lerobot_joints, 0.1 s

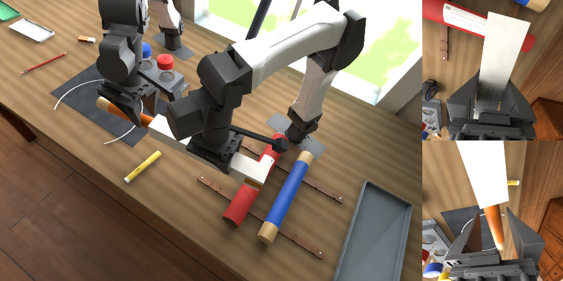R joints 39 37 51 80 96 111, 425 25 143, 22 5 -97, 93 29 22, 55. L joints 17 12 90 79 93 -56, 359 257 127, -1 6 -100, 95 30 1, 44. Camera 620 388 646, -44 -34 -83, -69 71 8
{"right_j1.pos": 38.8, "right_j2.pos": 37.2, "right_j3.pos": 51.1, "right_j4.pos": 80.0, "right_j5.pos": 95.6, "right_j6.pos": 110.7, "right_grip.pos": 74, "left_j1.pos": 16.7, "left_j2.pos": 12.4, "left_j3.pos": 90.0, "left_j4.pos": 79.0, "left_j5.pos": 93.0, "left_j6.pos": -55.8, "left_grip.pos": 58}

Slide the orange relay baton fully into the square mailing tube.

{"right_j1.pos": 36.5, "right_j2.pos": 35.7, "right_j3.pos": 57.1, "right_j4.pos": 75.8, "right_j5.pos": 90.6, "right_j6.pos": 107.5, "right_grip.pos": 74, "left_j1.pos": 16.7, "left_j2.pos": 12.4, "left_j3.pos": 89.9, "left_j4.pos": 79.0, "left_j5.pos": 93.0, "left_j6.pos": -55.8, "left_grip.pos": 53}
